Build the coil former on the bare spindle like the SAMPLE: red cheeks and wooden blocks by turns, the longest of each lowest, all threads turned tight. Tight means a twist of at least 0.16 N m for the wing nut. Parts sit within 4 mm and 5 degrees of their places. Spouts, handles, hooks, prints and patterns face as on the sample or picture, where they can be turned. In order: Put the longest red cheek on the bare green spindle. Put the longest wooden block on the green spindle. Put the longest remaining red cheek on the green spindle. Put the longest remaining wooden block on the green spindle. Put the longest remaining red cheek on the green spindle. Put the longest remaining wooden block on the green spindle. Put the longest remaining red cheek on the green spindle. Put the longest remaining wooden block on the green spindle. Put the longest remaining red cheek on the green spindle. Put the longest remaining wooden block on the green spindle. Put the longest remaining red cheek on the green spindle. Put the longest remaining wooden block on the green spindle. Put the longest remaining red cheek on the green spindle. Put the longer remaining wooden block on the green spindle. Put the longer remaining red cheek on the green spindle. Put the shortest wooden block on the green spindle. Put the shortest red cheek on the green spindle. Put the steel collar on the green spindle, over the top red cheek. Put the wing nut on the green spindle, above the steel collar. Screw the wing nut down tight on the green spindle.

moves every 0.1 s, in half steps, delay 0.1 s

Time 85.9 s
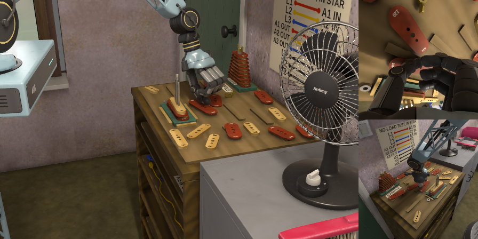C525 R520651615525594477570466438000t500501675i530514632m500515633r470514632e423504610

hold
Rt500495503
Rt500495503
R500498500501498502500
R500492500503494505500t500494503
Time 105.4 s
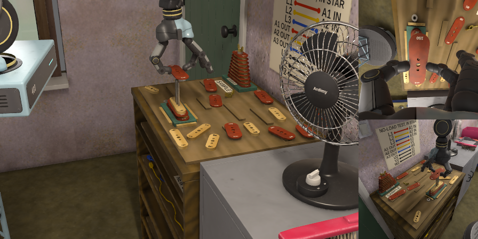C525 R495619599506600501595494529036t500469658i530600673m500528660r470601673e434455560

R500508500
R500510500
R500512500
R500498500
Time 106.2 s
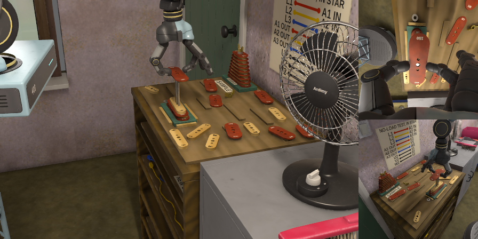C525 R495621599505600501595495529036t500469658i530600673m500528660r470601673e435456561

hold
hold
R500498500
R500496500
R500496500500498500500
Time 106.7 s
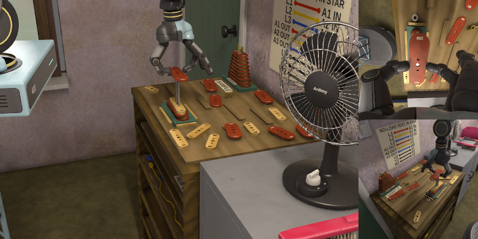C525 R495620599505600501595495529036t500469658i530600673m500528660r470601673e435456561

R500498500500496500500
R500504500
R500510500
R500512500
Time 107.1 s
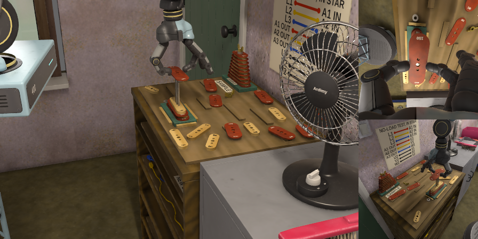C525 R495621599505600501595495531036t500469658i530600673m500528660r470601673e436456561

R500498500
hold
hold
hold
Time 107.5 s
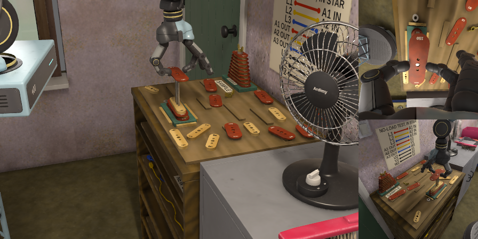C525 R495621599505600501595495531036t500468658i530600673m500528660r470601673e436456561

hold
hold
hold
R500498500
R500496500
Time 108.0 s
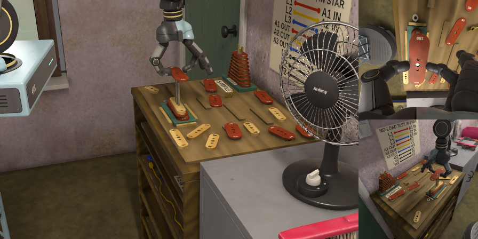C525 R495620599505600501595495531036t500468658i530600673m500528660r470601673e436456560

hold
R500500498
R500506498500500498500
R500510498
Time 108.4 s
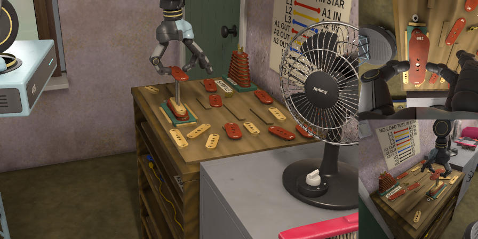C525 R495620599505600501595495531036t500468658i530600673m500528660r470601673e435456560

R500500500500500500500
R502496500
hold
hold
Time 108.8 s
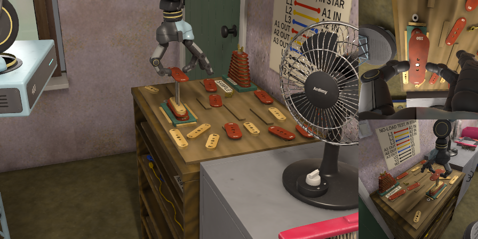C525 R495621599505600501595495531036t500468658i530600673m500527660r470601673e436456561

hold
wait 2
R500498500
hold
R500498500
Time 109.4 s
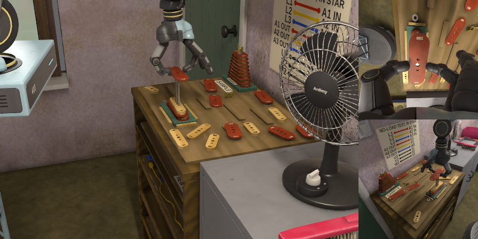C525 R495620599505600501595494531036t500468658i530600673m500527660r470601673e435456560

R498498501500500498500
R497502503
R498508501
R502512500
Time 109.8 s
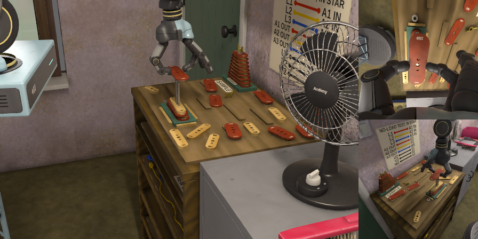C525 R494620600506600502595494531036t500468658i530600673m500527660r470601673e435456561

R502512499
R500498498
hold
hold
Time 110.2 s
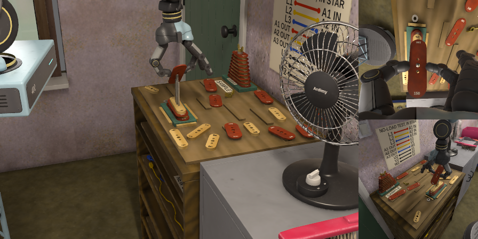C525 R494621600506600502595494531036t500468658i530600673m500527660r470601673e435456561

hold
hold
hold
R502498500504500501500
R502498499513500505500e524496471
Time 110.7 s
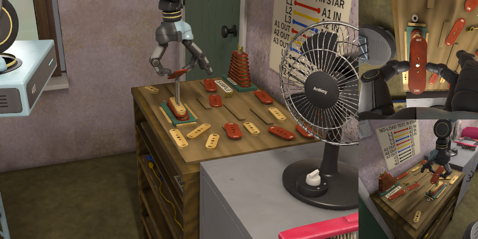C525 R494621600506600502595494531036t500468658i530600673m500527660r470601673e436456560

R503498497520500509500e539494450
R503498495526500513500e550494438
R503498497528500513500e554498433
R502498499528500513500e557500430
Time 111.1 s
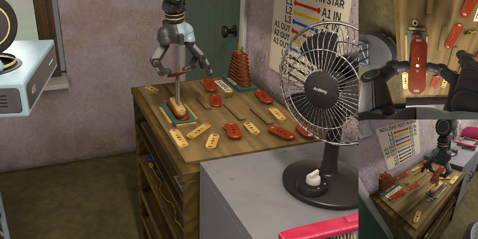C525 R494621600501599513595495530036t500468658i530600673m500527660r470601673e441455553

R502498499528500513500e557504430
R502498499530500514500e556508432
R502500499530500514500e553512435
R503500497528500513500
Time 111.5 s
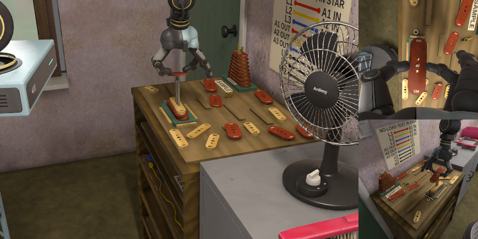C525 R494620600492595532595498530036t500468658i530600673m500527660r470601673e452456540

R502500499526500511500e551518438
R502504499
R500508500
R500512502
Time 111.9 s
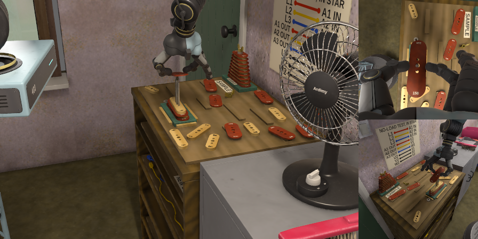C525 R495621600486587546596499529036t500468658i530600673m500527660r470601673e461459530

R500514500
R500512498
R500512500
R500512500
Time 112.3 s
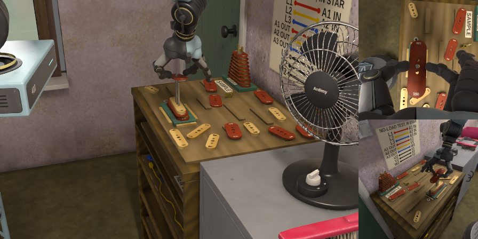C525 R495623600486587547596500529036t500468658i530600673m500527660r470601673e463460530

R502512500
R500510500t500505498m500496499r500499501
hold
R500498500
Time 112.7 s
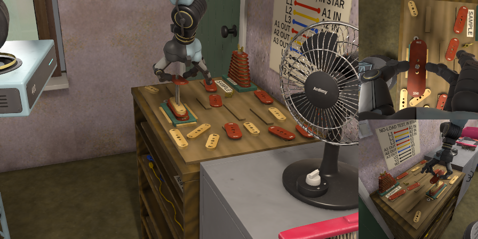C525 R495625600486587547596500529036t500468658i530600673m500527660r470601674e465462529

hold
hold
hold
hold
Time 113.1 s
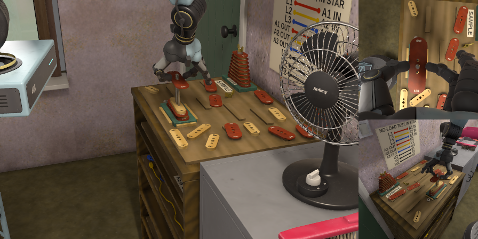C525 R494625600486587547596500529036t500468658i530600673m500527660r470600674e465462529

hold
R502506500
R501518502498500500500
R501538502
R501560502
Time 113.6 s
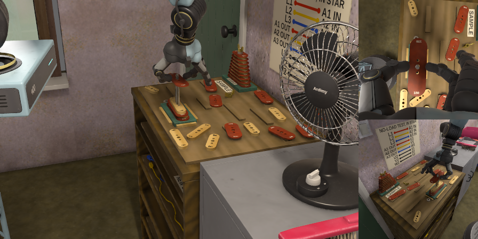C525 R494626600486588546596499529036t500468658i530600673m500527660r470600674e465462530

R503572503t500504499i500501500m500496499r500500499
R502564499i500502500r500502499
R502554500t500505498i500501500r500502499
R502544500r500501500
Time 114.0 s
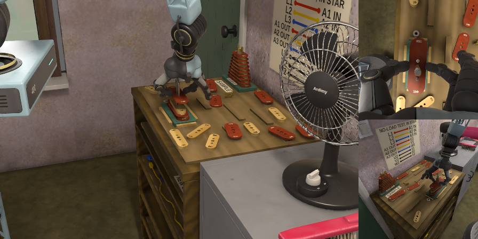C525 R494640600486588546596500529036t500468658i530602673m500527660r470601673e475472529

R500530500i500499500r500499500
R500520500t500504499i500499500m500497499
Rt500501500i500501500m500499500r500501500
Rt500499500i500501500m500500499
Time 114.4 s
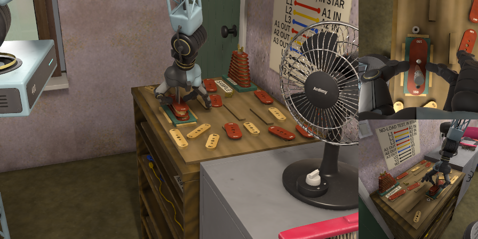C525 R495646601486588546596500529036t500468658i530601673m500527660r470601673e481479528

Rm500501500
Rt500498500
Rt500497500i500505497m500504500r500505497
Rt500496500i500514491m500506500r500512492
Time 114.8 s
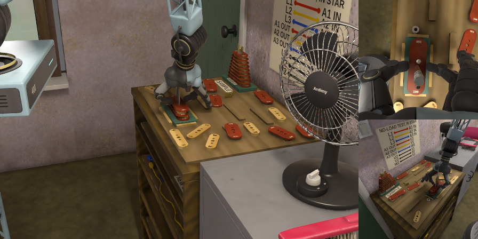C525 R495646601486588546596500529039t500467658i530602673m500528660r470603673e481479528

Ri500516489r500517488
Rt500498500i500515489r500515489
Ri500510492r500511491
Ri500507494
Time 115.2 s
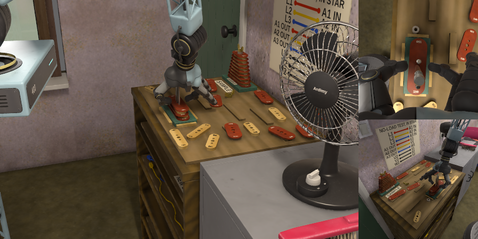C525 R495646601486588546596500529046t500464658i530620661m500533660r470621660e481479528

Rr500503497
Rr500502498
Ri500501499
Rr500501499
R500498500i500501500
R500490500
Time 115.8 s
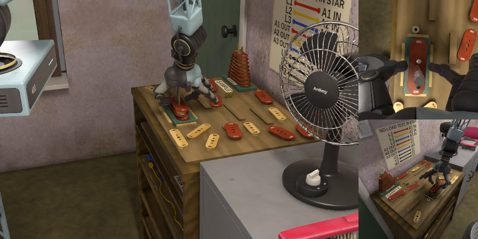C525 R495646601486588546596500529046t500464658i530625657m500533660r470624657e481478528

R500476498
R500450498
R500428500498498500500e436438523
R500410498e419426525
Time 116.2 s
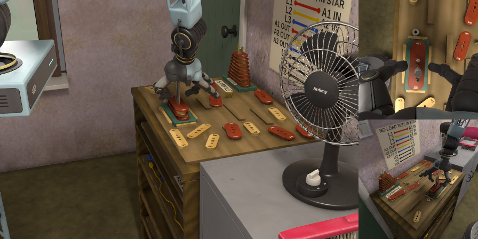C525 R495637600486588546596499529046t500464658i530625657m500533660r470624657e474471529

R500402494498500500500
R501412480494500499500
R501430465491500496500
R500454451487500493500
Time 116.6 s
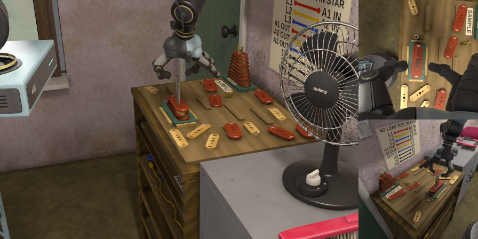C525 R495619596488590543596499529046t500464658i530625657m500533660r470624657e457456531

R501476436486502490500t500501500m500498500
R502502420482502489500t500504500m500495500
R504526410478502488500
R504546410476502488500
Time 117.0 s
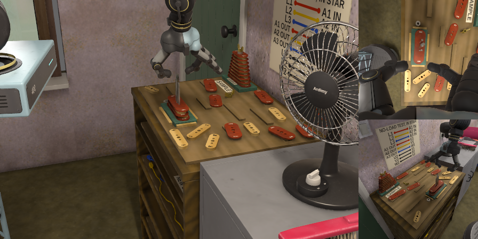C525 R495617583495594534596495529042t500465658i530625657m500531660r470624657e450451530

R503558412477502486500m500499500
R503568416479502486500t500503499i500499501m500496499r500498502
R501576422478502488500t500502499i500500499m500499500r500501500
R502582426480502489500t500502499i500499500m500497499r500500501
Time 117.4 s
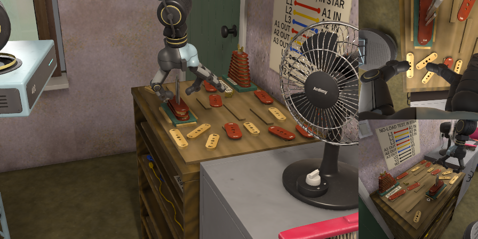C525 R496629565504598520596491528036t500468658i530625657m500527660r470624657e453453531

R502582433482502489500t500501500i500501499m500501500r500500499
R501574440484502490500i500503497
R500564451485502492500i500503497r500501499
R500546467491500494500i500504496
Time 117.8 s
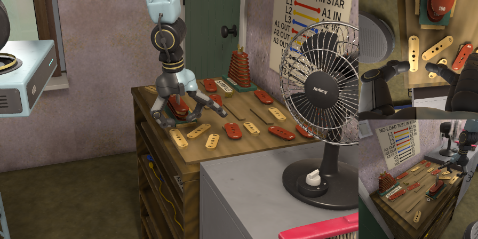C525 R497646551511599507595488528035t500469658i530621660m500527660r470624657e466465533

R499530479495500497500
R501512488i500505496
R499504498
Ri500504496
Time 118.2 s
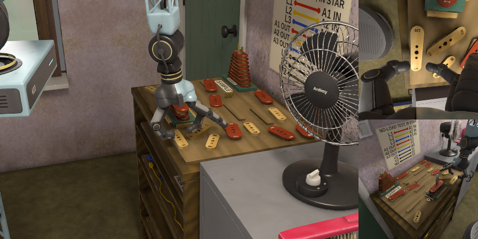C525 R497650548512599505595487528035t500469658i530623658m500528660r470625657e469468533

Ri500501499
R500500498
R500508500
R500516500498500500500
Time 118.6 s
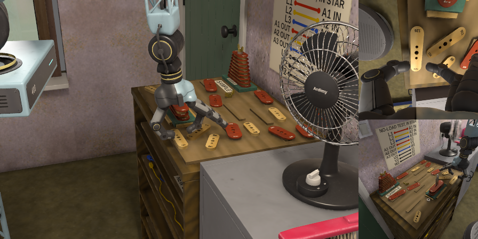C525 R497651548512599505595487528035t500469658i530625657m500528660r470625657e470468533

R500524498
R500528500
R500524498
R500514498
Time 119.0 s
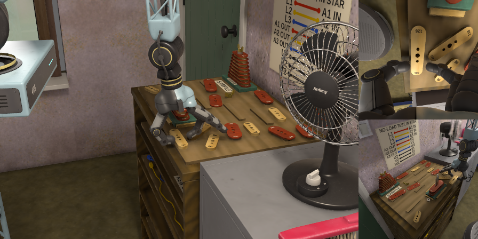C525 R497656548512599504595487528035t500469658i530624657m500528660r470625657e473472534

R498506500
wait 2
Rt500501500m500499500
Rt500505500m500495500
Rt500508500m500492500
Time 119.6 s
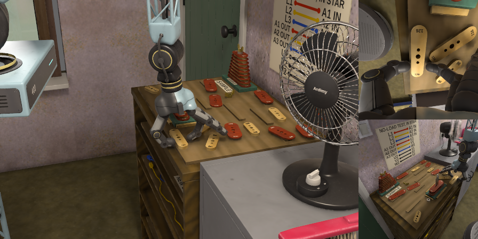C525 R497657548512599504595487528034t500470657i530624657m500527660r470625657e475473533

Rt500511500m500490500
Rt500500499i500498501m500499500r500498502
Rt500500499i500494505m500497498r500493506
Ri500493506r500493506
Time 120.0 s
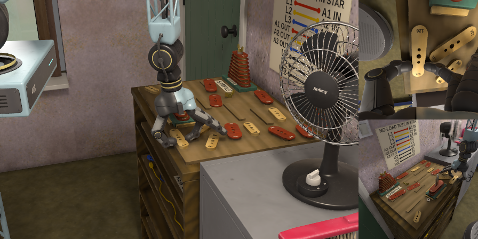C525 R497657548512599504595487528025t500475659i530624658m500523661r470625657e475473533

Rt500503499i500492506m500495498r500492506
Ri500492506r500492506
Ri500492506r500492506
Ri500492505r500492505
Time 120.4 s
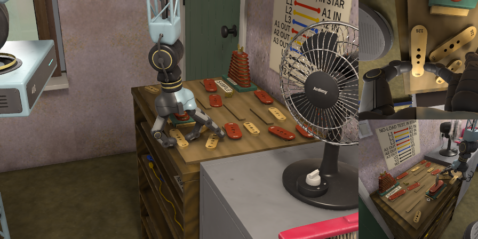C525 R497657548513599504595487528025t500474658i530614666m500522659r470614665e475473533

R500498500i500492505r500492505
R500488500i500493504r500493504
R500472502t500503499i500493504r500492504
R500448510
